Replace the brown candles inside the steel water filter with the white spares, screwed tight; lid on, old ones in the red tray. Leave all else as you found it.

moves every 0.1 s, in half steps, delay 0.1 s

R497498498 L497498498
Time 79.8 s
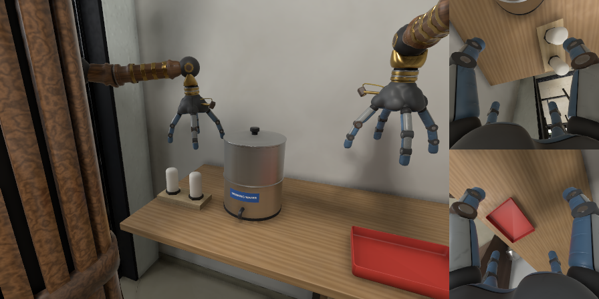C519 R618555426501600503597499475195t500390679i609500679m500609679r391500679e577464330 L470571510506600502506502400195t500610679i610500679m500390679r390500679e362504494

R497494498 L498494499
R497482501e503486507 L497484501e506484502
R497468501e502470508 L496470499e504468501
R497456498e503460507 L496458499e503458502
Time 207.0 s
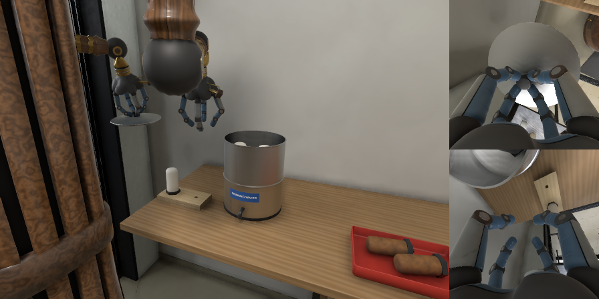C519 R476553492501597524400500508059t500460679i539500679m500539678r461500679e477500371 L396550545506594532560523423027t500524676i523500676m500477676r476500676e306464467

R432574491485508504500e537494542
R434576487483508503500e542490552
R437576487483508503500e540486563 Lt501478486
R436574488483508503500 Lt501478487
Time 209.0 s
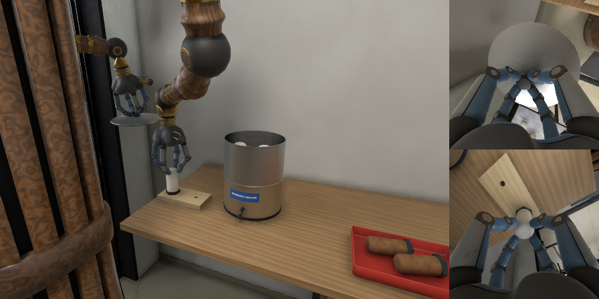C519 R446598489500600500402500521042t500468677i530500676m500530676r472500675e489493399 L396550545506594532560523423027t500524676i523500676m500477676r476500676e306464467

R500508493499500502500t500501500i499500500m500500501r498500502 Lt501478487
Ri493500498m500494498r505500499 Lt501478486
R501498498t500505498i491500497m500491497r510500497 Lt501478486
Rt500505498i492500497m500493497r509500496 Lt501478486
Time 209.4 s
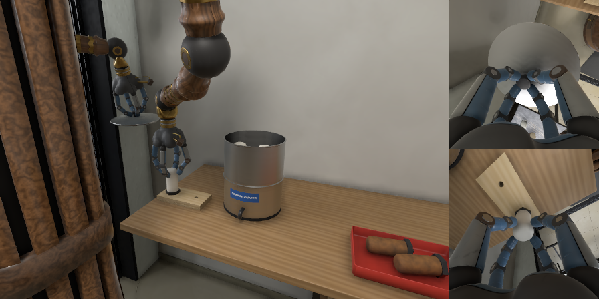C519 R446600488499600500402499521045t500468678i531500677m500532678r467500678e489493400 L397550545506595532560522423027t500524676i523500676m500477676r476500676e306464467

R501498496t500506498i492500497m500493497r510500496 Lt501478487
R501502496t500506498i491500497m499492497r511500496 Lt501478487
Rt500506497i490500496m499491496r512500495 Lt501478487
R502502497t500507497i490500495m499489495r513500494 Lt501478486
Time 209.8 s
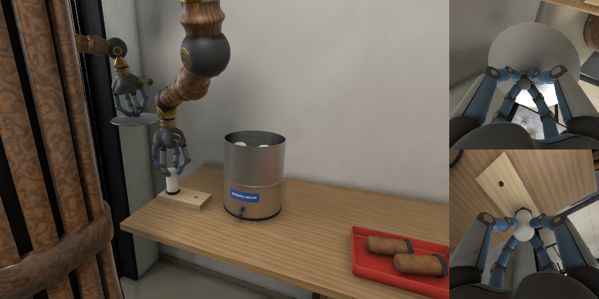C519 R446600488499600500402499521041t500469677i529500677m500530677r468500678e489493400 L396550545506594532560523423027t500524676i523500676m500477676r476500676e306464467

Rt500508497i488500495m500488495r514500494 Lt501478486
Ri487500494m499487494r515500493 Lt501478486
Rt500509496i486500494m499486494r516499493 Lt501478487
R501500496t500510495i485500493m499485493r517499492 Lt501478487
R501498496i484500493m499484493r518499492 Lt501478487
R502496497t500511495i483500492m499483492r520500491 Lt501478486r537499473
Lt501478486
Rt500513494i481500491m499481491r522500490 Lt501478486
R499500497t500514493i480500490m499480490r523499489 Lt501478486
R499502497i479500489m499479489r524499488 Lt501478487
Rt500515492i478500488r525500487 Lt501478487
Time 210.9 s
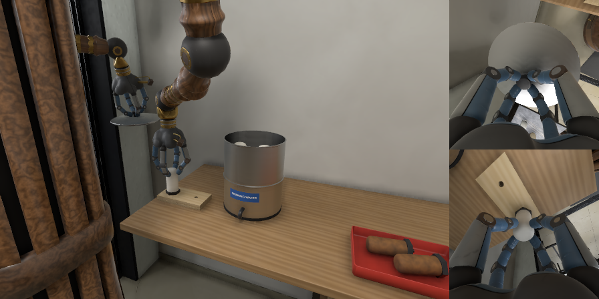C519 R446600488499600500402499521040t500470677i529500677m500530677r469500678e489493400 L396550545506595532560522423027t500524676i523500676m500477676r476500676e306464467

Rt500516492i477500487m499477488 Lt501478487
Ri476500487m499476488r527500486 Lt501478486
Rt500517492i475500487m499475487r528499485 Lt501478486
R502490497t500518491i474500486m499474486r529499484 Lt501478486
R503468495t500519490i473500485r530499483 Lt501478486
R512446496504506501500i472500484m499473485r531500483 Lt501478487
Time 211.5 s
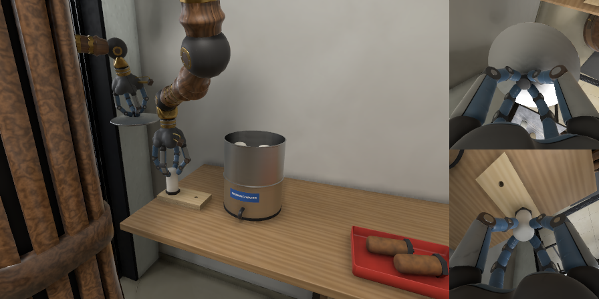C519 R446599488500600500402500521040t500470677i529500677m500530677r469500678e489493399 L396550545506595532560522423027t500524676i523500676m500477676r476500676e306464467

R528430490512514501500t500520489i471500483m499472484r532500482 Lt501478487
R545420487518518502500t500521489i470500483m499471483r533499481 Lt501478487
R552414487521522504500t500521488i469500481m499470482r534499480 Lt501478486
R555412489521524504500t500522488i468500481m499469482 Lt501478486
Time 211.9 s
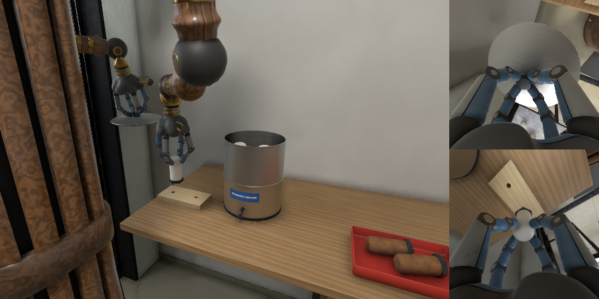C519 R452585488498600508404496529040t500470677i528500677m500529677r469500677e485498383 L397550545506595532560522423027t500524676i523500676m500477676r476500676e306464467

R558412488519526503500t500523487i467500480m499468481r535499478 Lt501478486
R560412489518526502500i466500479m499467480r536499478 Lt501478486
R559412491512524503500t500524486i466500478m499466479r537499476 Lt501478487
R559412491508524503500t500525486i465500478r538499476 Lt501478487
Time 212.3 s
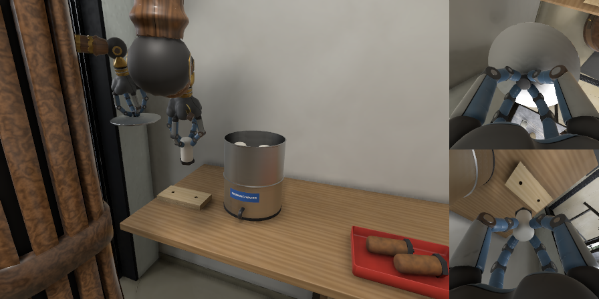C519 R464565486497597524412486545039t500470677i528500677m500529677r469500677e470500365 L396550545506594532560522423027t500524676i523500676m500477676r476500676e306464467

R560412489506524502500t500525485i464500477m499464478r539499475 Lt501478486
R560412489503526502500 Lt501478486
R560412489501526503500 Lt501478486
R564418490499524502500 Lt501478487
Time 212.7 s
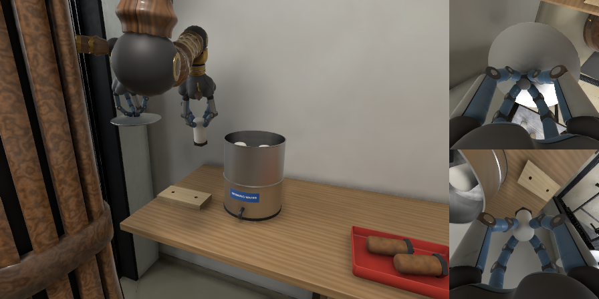C519 R477546484499596529423481560039t500470677i528500676m500529677r469500677e467499362 L397550545506595532560522423027t500524676i523500676m500477676r476500676e306464467

R577430489499526502500 Lt501478487
R589446489501528503500 Lt501478486
R597466488500526500500 Lt501478486
R604486485500526500500 Lt501478486
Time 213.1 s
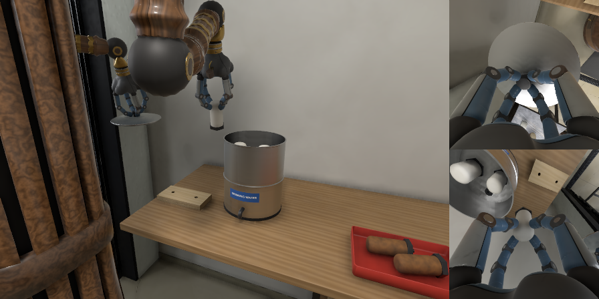C519 R497530482504596528439480576039t500470677i528500676m500529677r469500677e474500367 L396550545506595532560522423027t500524676i523500676m500477676r476500676e306464467

R602498484499524502500 Lt501478487
R601510486496524502500 Lt501478487
R595530487491524503500 Lt501478486
R585550492485522504500 Lt501478486
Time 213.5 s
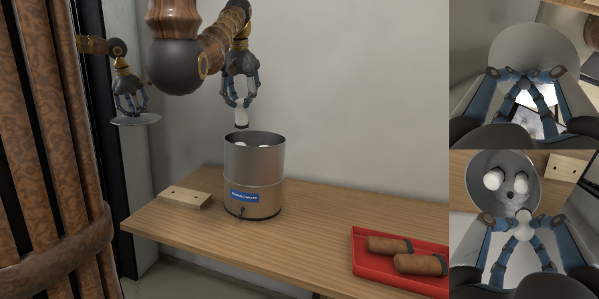C519 R519532479507597525455481587039t500470677i528500676m500529677r469500677e481500371 L397550545506594532560523423027t500524676i523500676m500477676r476500676e306464467

R560572504481516507500 Lt501478486
R537586513479508510500e573490539 Lt501478487
R519590518479502510500e574486540 Lt501478487
R513584516482502509500 Lt501478486
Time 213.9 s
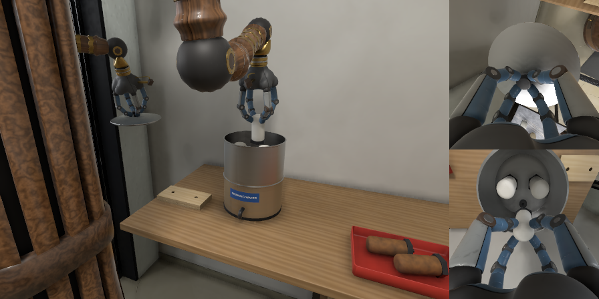C519 R531549481502600508465493593039t500470677i528500676m500529677r469500677e496497379 L397550545506594532560523423027t500524676i523500676m500477676r476500676e306464467

R502566508491500506500 Lt501478486
R500542500 Lt501478486
R498518496 Lt501478487
R499502494500500500500 Lt501478487
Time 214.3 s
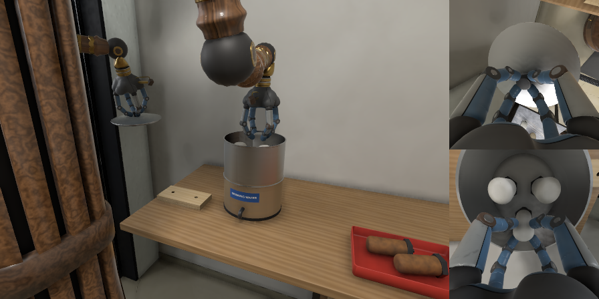C519 R532563483499600501465498594039t500470677i528500676m500529677r469500677e500496382 L397550545506595532560522423027t500524676i523500676m500477676r476500676e306464467

R499496497500500500500 Lt501478487
Lt501478486
R501500498 Lt501478486
R500502500 Lt501478486
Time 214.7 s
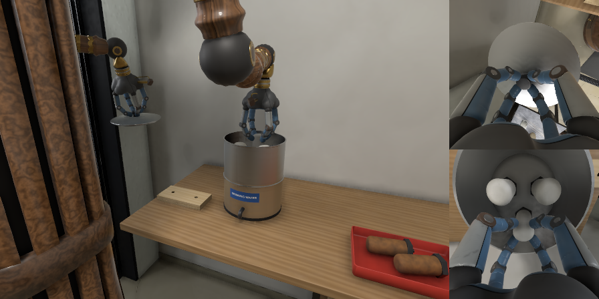C519 R532563483499600501465498594039t500470677i528500676m500529677r469500677e500496382 L396550545506594532560522423027t500524676i523500676m500477676r476500676e306464467

R499502502503498499500 Lt501478486
R500504500 Lt501478487
R501506498 Lt501478487
R503508499 Lt501478487
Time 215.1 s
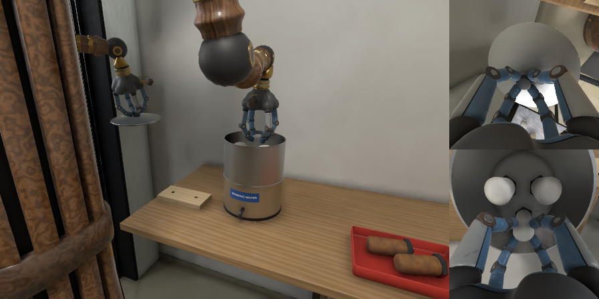C519 R531564483500600503465497593039t500470677i528500677m500529677r469500677e500496382 L396550545506594532560523423027t500524676i523500676m500477676r476500676e306464467

R503508499 Lt501478487
Lt501478486
Lt501478486
Lt501478486
Lt501478486
Lt501478487
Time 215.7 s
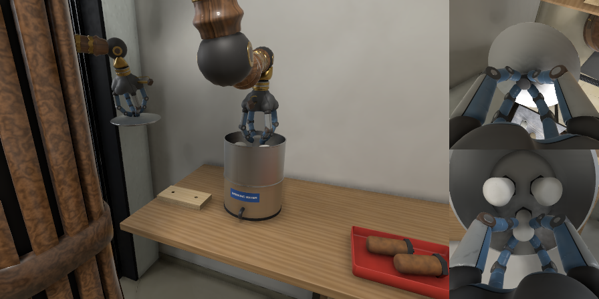C519 R531565483500600503464497593039t500470677i528500676m500529677r469500677e499496382 L396550545506594532560522423027t500524676i523500676m500477676r476500676e306464467

R503496499 Lt501478487
R502492497 Lt501478487
R503492495t500526485i463499476m498465478r539499474 Lt501478487
R504496493 Lt501478486
R502500494 Lt501478486
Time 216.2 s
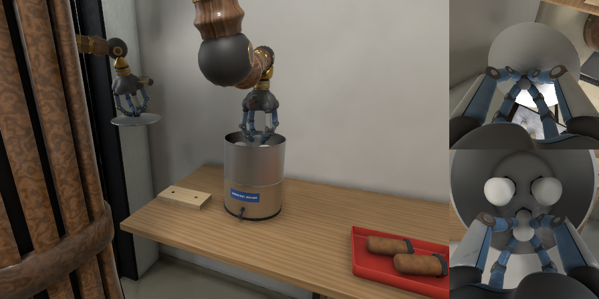C519 R532564483499600503464497593039t500470677i528500677m500529677r469500677e499497382 L397550545506595532560522423027t500524676i523500676m500477676r476500676e306464467

R501504496 Lt501478486
R502506497 Lt501478486
R502504497 Lt501478487
Lt501478487
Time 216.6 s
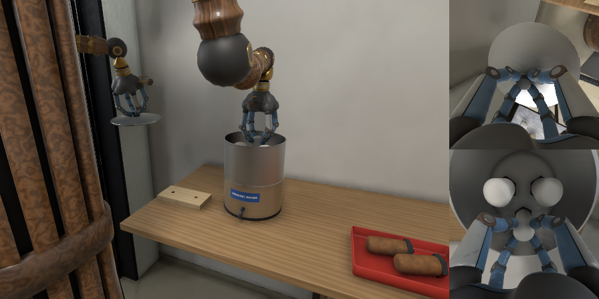C519 R532565483500600503465497593039t500471677i528501676m500530677r469500677e499497381 L396550545506594532560522423027t500524676i523500676m500477676r476500676e306464467

Lt501478487
R502502497 Lt501478487
Lt501478486
Rt500517491i475498486m499475486r527499484 Lt501478486
Rt500504498i494500497m500494497r507500497 Lt501478486
R502500497t500499500i501500500m500501500r499500500 Lt501478486
R503496499494500501500t500499500i501500500m500501500r499500500 Lt501478487
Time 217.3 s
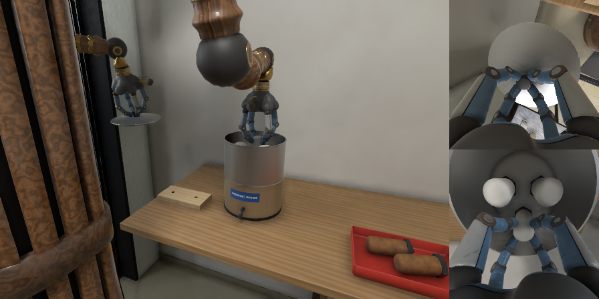C519 R532565483500600503465497593042t500470677i530501677m500531678r468500678e499497381 L396550545506594532560522423027t500524676i523500676m500477676r476500676e306464467

R503492499 Lt501478487
R503482499 Lt501478487
R503472499 Lt501478487
R501470498r500500499 Lt501478486
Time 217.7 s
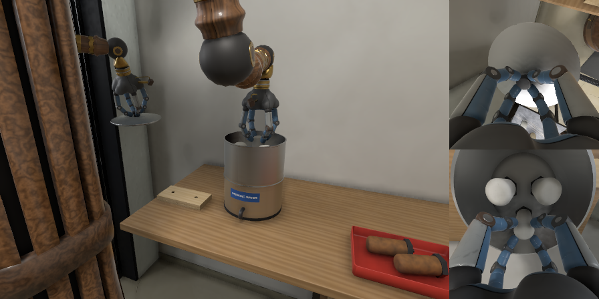C519 R532563483500600501465499594043t500469677i531501677m500532678r468500678e500496382 L397550545506595532560522423027t500524676i523500676m500477676r476500676e306464467

R498476496t500499500i502500500m500502500r498500500 Lt501478486
R499486494t500497501i504499501m500503501 Lt501478486
R501496496t500496502i504499502r498500501 Lt501478487
Ri503499502m500502501r498500501 Lt501478487
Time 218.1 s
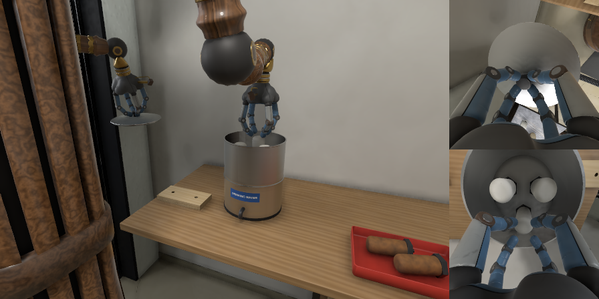C519 R532558483500600501465499594046t500467677i532500677m500534678r466500678e501496383 L396550545506594532560522423027t500524676i523500676m500477676r476500676e306464467

Ri502500501 Lt501478487
Rt500503500i497500500m500497500r502500500 Lt501478487
R501498496498500499500t500509500i491500500m500491500r508500500 Lt501478486
R501498496498488499500t500512500i488500500m500488500r511500500 Lt501478486
R502500497500450500500t500510500i490500500m500490500r511500500 Lt501478486
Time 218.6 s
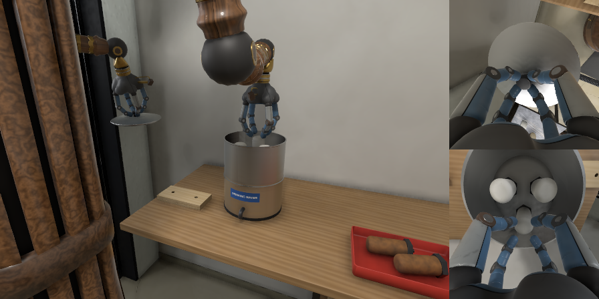C519 R532559483500600500463500593039t500471679i530500679m500530679r469500679e501496383 L397550545506595532560522423027t500524676i523500676m500477676r476500676e306464467

R502500497500418500500t500505497i491500496m500492496r508500496 Lt501478487
R501498496500408500500t500501500i499500500m500499500r501500500 Lt501478487
R501498496500408500500t500501500i497500499m500497499r502500499 Lt501478487
R502498497500408500500t500510496i486500493m500486493r514500494 Lt501478486
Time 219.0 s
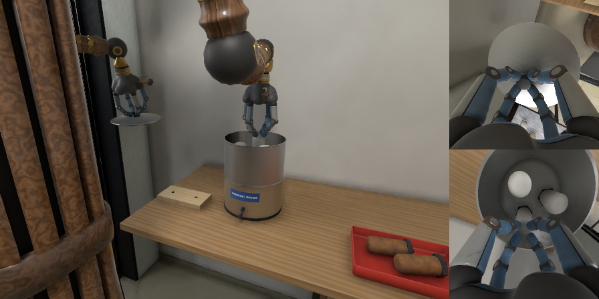C519 R532559483500600500422500563023t500478677i521500677m500521677r478500677e502496383 L396550545506595532560522423027t500524676i523500676m500477676r476500676e306464467

R502498497500406500500t500519489i473500483m500473483r527500484e523496498 Lt501478486
R499500497500406500500t500498502i504500503m500504503r498500503 Lt501478486
R501500496500408500500t500496502i504501503m500504503r495500503 Lt501478487
R499498497500408500500t500492505i511501506m500510506r490501506 Lt501478487
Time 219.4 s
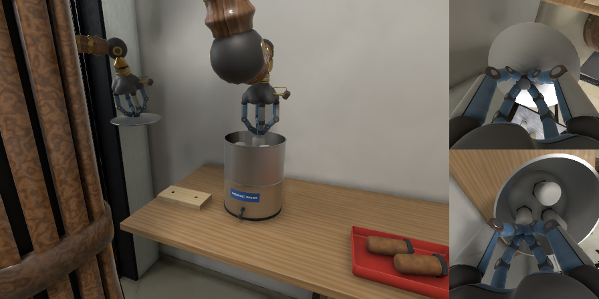C519 R532559483501600500400501495004t500487674i511499673m500511673r489499673e506495382 L396550545506595532560522423027t500524676i523500676m500477676r476500676e306464467

R499502497502418501500t500496502i506500503 Lt501478487
R501514496502454501500 Lt501478486
R502520497500500500500 Lt501478486
R501514496500550500500 Lt501478486
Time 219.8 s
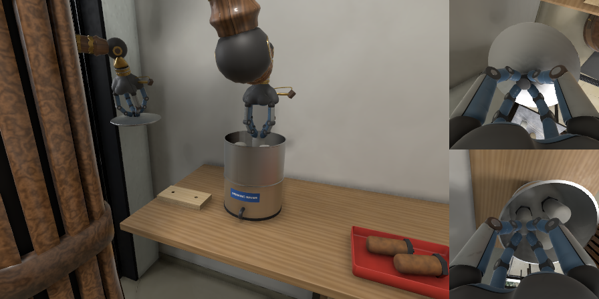C519 R532560483500600500418500442021t500479679i520500678m500520678r479500679e508495381 L396550545506595532560522423027t500524676i523500676m500477676r476500676e306464467

R501514496500586500500 Lt501478486
R501514496500598500500 Lt501478487
R501514496500600500500i501501501m499501501r500499501 Lt501478487
R501514496499600502500 Lt501478487
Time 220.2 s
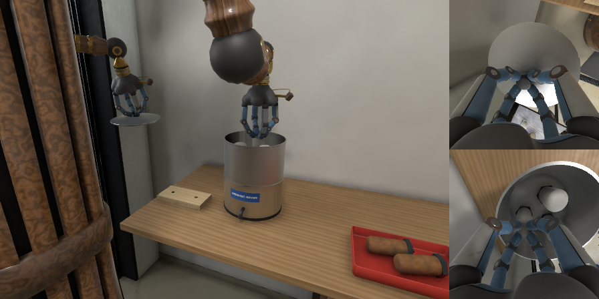C519 R532560483500600500400500492022t500479679i521499678m500521678r479501678e505495382 L396550545506594532560522423027t500524676i523500676m500477676r476500676e306464467

R501514496499598502500 Lt501478486
R501514496498598499500i501501501r499498501 Lt501478486
R501514496498600499500e495500504 Lt501478486
R501514496500600500500e496500502 Lt501478486
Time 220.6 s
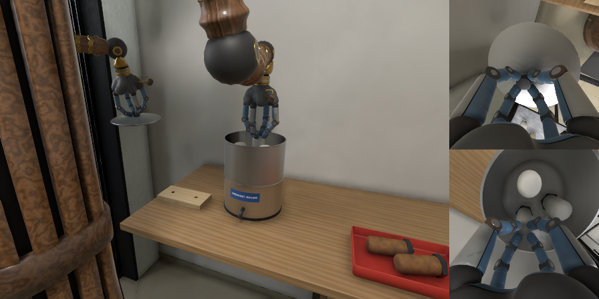C519 R532560483500600500428500569023t500479679i521500678m500522679r479500679e502496383 L396550545506594532560522423027t500524676i523500676m500477676r476500676e306464467

R502514494500600500500e493500503 Lt501478487
R501514496500600500500 Lt501478487
R501512496500598500500m500499499 Lt501478487
R501512496500594500500 Lt501478486
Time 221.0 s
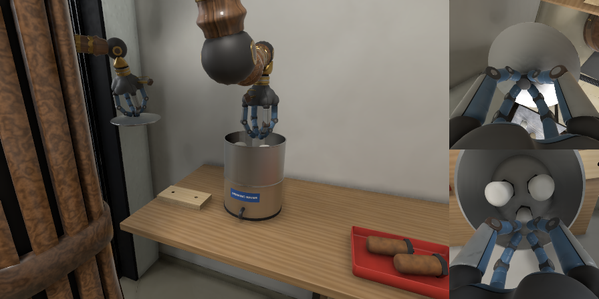C519 R532560483500600500486500599023t500479679i521500678m500522679r479500679e501496384 L396550545506594532560523423027t500524676i523500676m500477676r476500676e306464467

R502512494500594500500 Lt501478486
R500512493500596500500 Lt501478486
R499512494500596500500 Lt501478486
R499512494500596500500t500499501i501502502 Lt501478486
